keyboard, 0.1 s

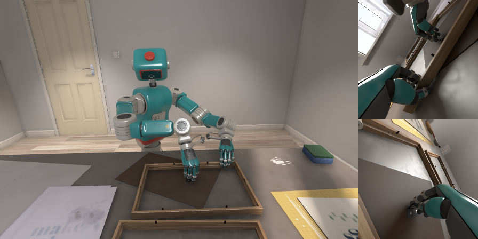R 36 370 503, 0 100 0, 30 0 -96, 0, tips -1 38 77, 13 30 81, 2 38 84, -9 30 81, -18 32 72. L 144 370 568, -7 94 -33, 20 34 92, 9, tips 10 -20 82, 13 -39 84, 2 -38 83, -9 -35 81, -18 -32 72. Camera 385, -1 32 95, 100 3 0

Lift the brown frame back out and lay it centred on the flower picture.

R> a1 q4 thumb 0 3 -2 index 0 -2 -2 L> z8 thumb -1 2 0 index 0 -3 0 middle 0 -2 0 ring 0 -2 0 little 0 -2 0
